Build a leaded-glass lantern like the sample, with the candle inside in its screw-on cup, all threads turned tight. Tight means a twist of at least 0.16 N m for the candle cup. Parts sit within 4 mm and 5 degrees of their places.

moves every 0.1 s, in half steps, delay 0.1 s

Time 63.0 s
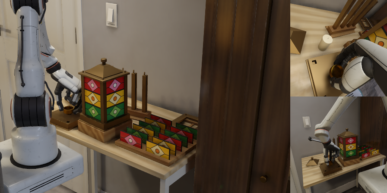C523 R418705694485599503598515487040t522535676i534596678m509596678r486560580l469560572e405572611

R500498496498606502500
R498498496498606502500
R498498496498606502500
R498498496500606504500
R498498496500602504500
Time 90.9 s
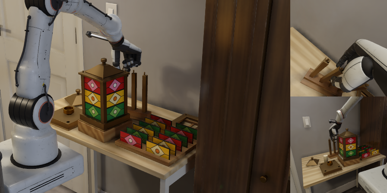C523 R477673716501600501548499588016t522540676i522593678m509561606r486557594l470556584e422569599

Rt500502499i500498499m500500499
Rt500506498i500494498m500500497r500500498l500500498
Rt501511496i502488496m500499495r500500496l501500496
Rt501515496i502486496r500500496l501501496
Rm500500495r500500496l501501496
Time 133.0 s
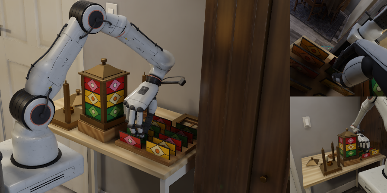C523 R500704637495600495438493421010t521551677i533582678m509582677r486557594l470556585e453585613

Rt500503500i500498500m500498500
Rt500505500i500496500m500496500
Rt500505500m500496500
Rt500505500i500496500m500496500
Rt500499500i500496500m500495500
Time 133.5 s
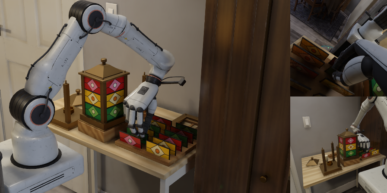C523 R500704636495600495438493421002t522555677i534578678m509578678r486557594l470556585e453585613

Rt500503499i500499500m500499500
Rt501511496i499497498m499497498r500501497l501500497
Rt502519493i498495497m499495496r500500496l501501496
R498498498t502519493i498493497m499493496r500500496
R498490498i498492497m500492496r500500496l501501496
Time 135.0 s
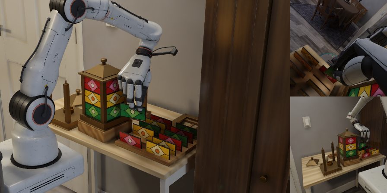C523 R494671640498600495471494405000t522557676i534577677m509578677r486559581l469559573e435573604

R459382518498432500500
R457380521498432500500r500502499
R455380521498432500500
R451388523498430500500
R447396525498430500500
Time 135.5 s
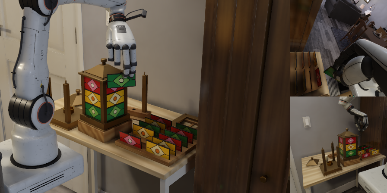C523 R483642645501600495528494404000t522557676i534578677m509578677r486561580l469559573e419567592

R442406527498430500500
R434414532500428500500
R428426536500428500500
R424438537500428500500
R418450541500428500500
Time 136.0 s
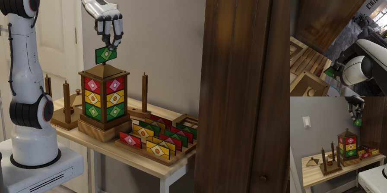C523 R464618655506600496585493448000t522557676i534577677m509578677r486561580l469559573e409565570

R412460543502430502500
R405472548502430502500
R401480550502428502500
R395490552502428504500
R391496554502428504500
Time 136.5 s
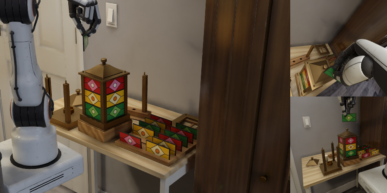C523 R438610668507600499599493512000t522557676i534577677m509578677r486561580l469559573e412567558

R389498557504428504500
R391500554504430504500
R399508550502434504500
R411520545502442506500
R430544536504454506500
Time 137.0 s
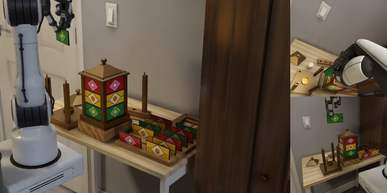C523 R410612682506600502573494568000t522557676i534578677m510578677r486561580l469559573e416567557

R451570525504468504500
R473600514502480504500
R488618505t501515495m499491496
R498614500504498504500
R500596498
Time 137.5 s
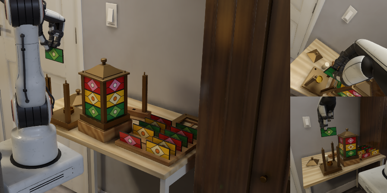C523 R403638686505600504561494579000t522557676i534577677m509577677r486561580l469559573e417568557

R502570498
R502544498
R502520498
hold
hold
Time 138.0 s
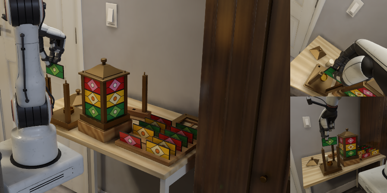C523 R403649686504600505561493579000t522557676i534577677m509577677r486561580l469559573e417567557

hold
hold
hold
R504498500
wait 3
R502512498498498498500
R502524498
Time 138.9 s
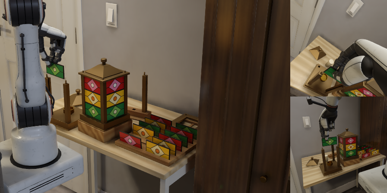C523 R403649686504600505561494579000t522557676i534577677m509577677r486561580l469559573e416567558

R502532498498498498500
R502528498
R502516498
hold
R502498498
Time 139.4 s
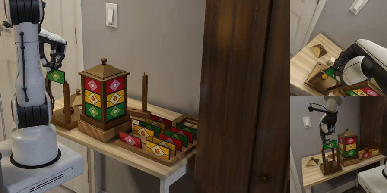C523 R403656686505600503560494580000t522557676i534577677m509577677r486561580l469559573e416567559

hold
hold
hold
hold
hold
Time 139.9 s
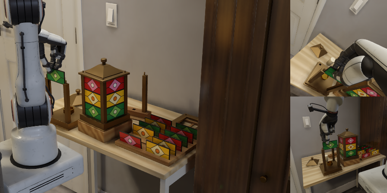C523 R403656686505600504560494580000t522557676i534577677m509577677r486561580l469559573e416567559

hold
R502516498
R502536498
R502558500
R502570500
R502578498
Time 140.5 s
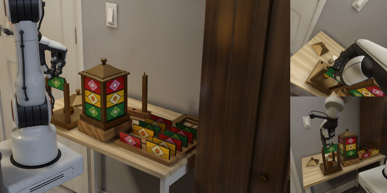C523 R404667686506600503560494580000t522557676i534577677m509577677r486561580l469559573e415566563

R500578498
R500576498
R502578498
R502576498
R502570498
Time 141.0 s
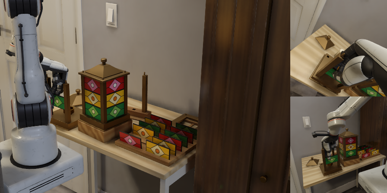C523 R404689686506600503560494580000t522557676i534577677m509577677r486561580l469559573e411565575

R502554498
R502534498
R502516498502500500500
R500504498
hold
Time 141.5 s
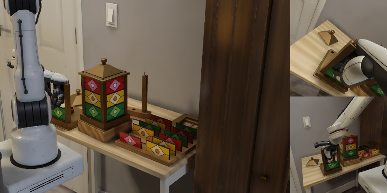C523 R404698686506600504560493580000t522557676i534577677m509577677r486561580l469559573e408565582

hold
Rt501512496i499494498m499494497
R502500498500498500500t500504499i500498499m500498499
Rt500499500i500501500m500501500
R502496498t500499500i500501500m500501500
R502486498500502500500t500498500i500502500m500502500
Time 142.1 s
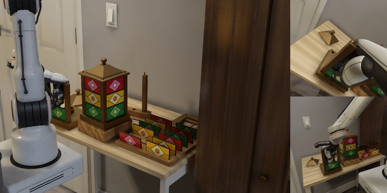C523 R404698686506600504559494580003t522555676i534579678m509578678r486561580l469559573e408565582

R502470500t500498500i500502500m500502500
R500448498
R502430498m500502500r500499502l500499502
R500410500t500499500
R502396500r500499502l500499502
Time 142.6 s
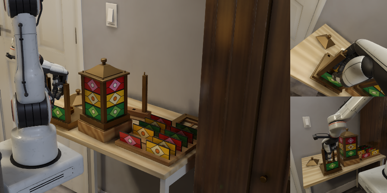C523 R404683686506600504560493580007t522553676i534581678m509581678r486560581l469558574e412565571

R502388498t500499500r500497504l500499502
R502388498t500499500i500501500r500496505
R500380500t500499500r500498509l502496505
R504376500l501498507
R520388501l501499506
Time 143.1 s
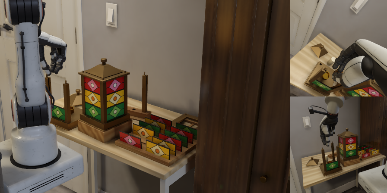C523 R404651686505600504560493580009t521551676i534582678m509582678r486557590l470555580e416567557

R540412502r500500503l500501504
R572442504500500500500r500500502
R601470506l501500502
R619488505
R629496506
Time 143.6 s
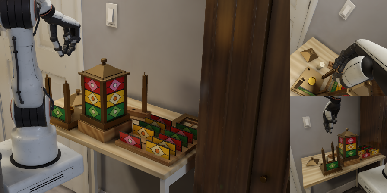C523 R424637687504600503559495580009t521551676i534582678m509582678r486557593l470555584e411568552

R633500506
R632502504
R632504502502502498500
R634510498
R632520492
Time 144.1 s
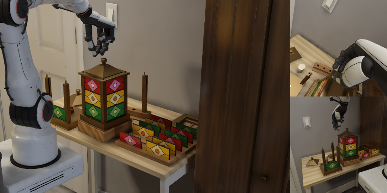C523 R459638689503600503559496580009t521551676i534582678m509582678r486557593l470555585e404567561

R629528486
R625538479
R621546473
R616556467502504498500
R608564462
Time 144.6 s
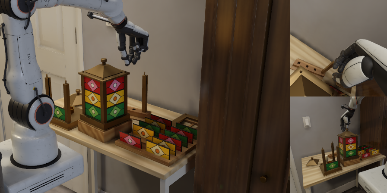C523 R491649684502600504560495580009t521551676i534582678m509582678r486557593l470555585e408565575

R599572454
R595578448
R589584445
R583588445
R581588443
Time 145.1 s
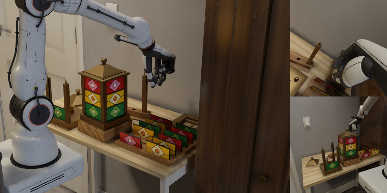C523 R516670672502600505560495580009t521551676i534582678m509582678r486557593l470555585e421566584

R581588443
R579586443
R575584446
R561572454
R546556465500502498500
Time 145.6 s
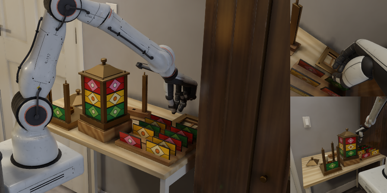C523 R537691658503600505560494580009t521551676i534582678m509582678r486557593l470555585e441572590

R525542481
R510532491
R500516498
hold
R498498498
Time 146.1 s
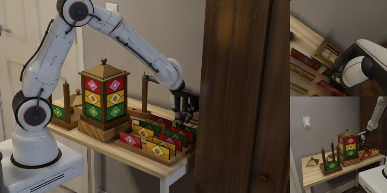C523 R541698656503600505561494579009t521551676i534582678m509582678r486557593l470555585e446574591

hold
R498502498
R496512498
R494522498498500502500
R496526498
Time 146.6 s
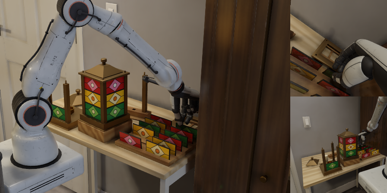C523 R540701655503600505561495579009t521551676i534582678m509582678r486557593l470555585e447575592

R498524498
R498514498
hold
hold
hold
hold
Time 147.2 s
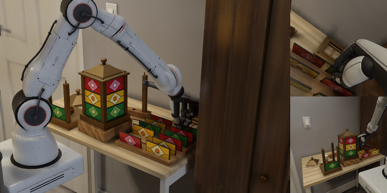C523 R540705655503600504561495579009t521551676i534582678m509582678r486557593l470555585e449576593

R496498500
hold
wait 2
Rt500504500i500496500m500495500
hold
Rt500504500i500496500m500495500
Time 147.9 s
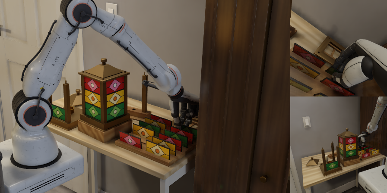C523 R540705655503600504561495579003t522554677i534579678m509578678r486557593l470555585e449575593

Rt500499500i500496500m499500500
R498498498i500496500
Rt500502500i499500500m500499500
Rt501510497i499499499m500495498r500500498l500501498
Rt501517495i498496498m500492497r500500496l500500496
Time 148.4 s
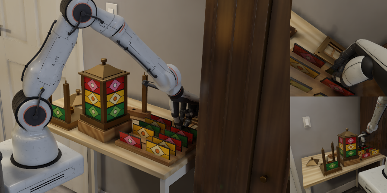C523 R540705655503600504561495579002t522554677i534577678m509577678r486557593l470555584e449575593

Rt502519493i498492497m499491496r500500496l501500496
Rr500500496l501501496
R498488498m499491496r500500496l501501496
R498474498r500500496
R500458498502498500500m499490495r500501496l500501497
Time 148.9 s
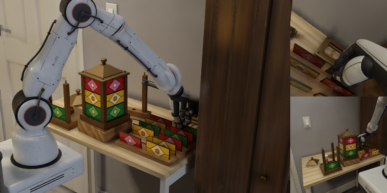C523 R540702655503600504561495579000t521556676i533577678m509577678r486557586l470557578e448575592

R502448498500492500500r500501496l500501497
R494442504500486500500
R481438517500482500500i498491497r499501497l500501497
R460438536500480500500
R439438556500478500500
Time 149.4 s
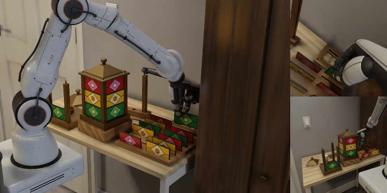C523 R536687659503600505550494587000t521556676i533577678m508576678r486558581l469558573e441571590

R424440567500474500500r500502498l500501499
R412442567500472502500
R406444564500472502500
R401446562500472502500t501517495r499502499
R401446560500470502500
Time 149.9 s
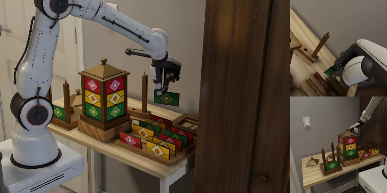C523 R512672677502600505527495596000t521556676i533577678m508576678r486560580l469559572e428568588

R401448560502470502500
R401446560502472502500
R399444562502472502500
R401446560500470502500
R403446560500470504500
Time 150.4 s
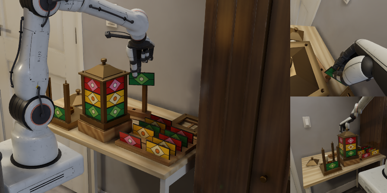C523 R485658693501600505500495600000t521556677i533577678m508576678r485561579l469559572e420566586

R399448556502470504500
R393450548502466502500
R385458529502460502500
R382466503502452504500
R384480473502448504500
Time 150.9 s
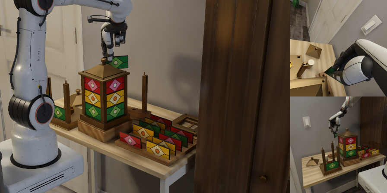C523 R456646702499600505465495594000t521556677i533577678m508576678r485561579l469559572e416566585

R391496446500446504500
R402506430500448504500
R413510425500452504500
R428510432498458504500
R445510447496468504500
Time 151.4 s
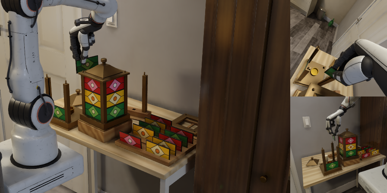C523 R431647685497600505428494569000t521556677i533577678m508576678r485561579l469559572e409565575

R462508464496478504500
R479510479498486502500
R491508490
hold
hold
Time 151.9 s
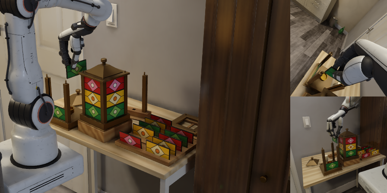C523 R425649680496600504421494560000t521556677i533577678m508576678r485561579l469559572e408565574

hold
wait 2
R502500498
Rt500516494m500491496
hold
hold
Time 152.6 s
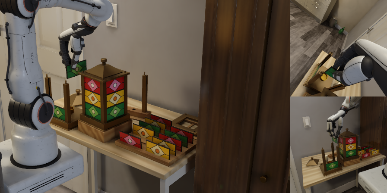C523 R425649680495600504421494560000t521556676i533577678m509576678r485561579l469559572e409565574

R500510496498496500500
R500520496498494500500
R502528498498496502500
R502528498
R500518498500500500500
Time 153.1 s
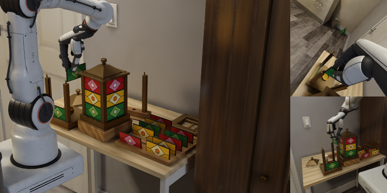C523 R425654680494600502419494558000t521556676i533577678m509576678r485561579l469559572e410565577

hold
hold
hold
R500510500498500494500t500515495i499492497m499492496
R498524500493500488500t500512495i499494497m499493496
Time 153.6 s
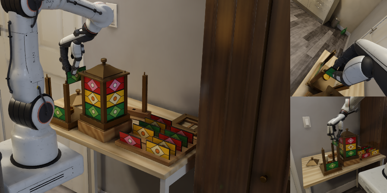C523 R425656680495600502419495558000t521556676i533577678m509576678r485561579l469559572e410565577

R494540502487500481500t500510497m499493497
R494548504483500475500t500509497i499496498m499494497
R494552504485500477500
R496554502489500481500t500509497i500497499m500495498
R498554498493500488500m500496498
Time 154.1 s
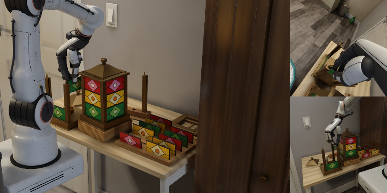C523 R425669680514598488420518557000t521555677i533577677m509576678r485561579l469559572e412565582

R498556498
R500554498t499509497
R500554496502500500500
R502554498502500498500
R500556498500500496500
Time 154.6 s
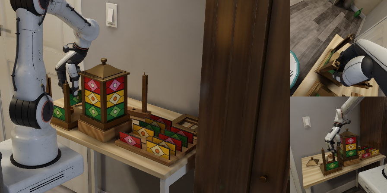C523 R425684680517597485421523557001t521554677i534576677m509576678r485561579l469559572e414566589

R498552500493500488500i499498499
R496546500489500481500
R496536500491500484500t500509497
R498526498498500492500
R498516496
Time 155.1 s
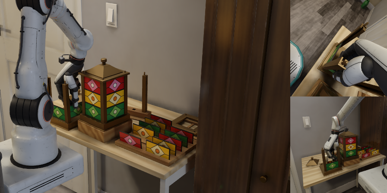C523 R425697681527594478424535555001t521554677i533577677m509576678r485561579l469559572e415568598

R500504494
hold
hold
Rt500507498i500498500m500497499
Rt500502500i500499500m500499500
Rt500499500i500501500m500501500
